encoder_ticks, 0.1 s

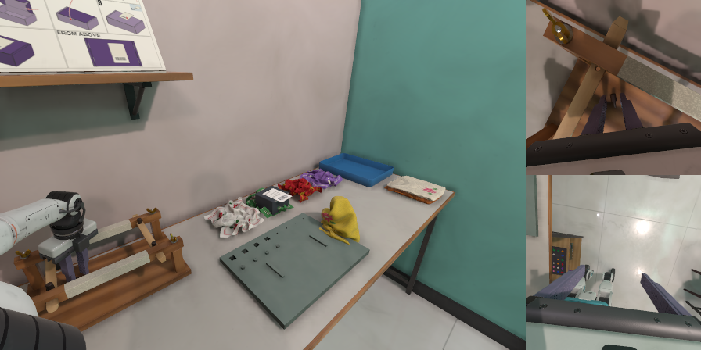R joints 135 32 -106 94 -52 97 -121, 416 -145 416, 0 0 -100, 0 -100 0, 128. L joints 121 111 -130 47 -102 71 68, 74 839 47, -12 16 -98, 82 57 0, 30. Torso joints 392. Base. Head 49 24. Camera 131 69 616, 60 69 -41, 75 -66 0
3580,2413,842,3113,1451,3154,666,128,3427,3307,569,2581,891,2854,2824,30,392,0,0,2048,2602,2323

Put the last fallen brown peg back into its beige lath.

3580,2413,842,3113,1451,3154,666,128,3449,3302,533,2561,903,2838,2815,30,392,0,0,2048,2601,2323
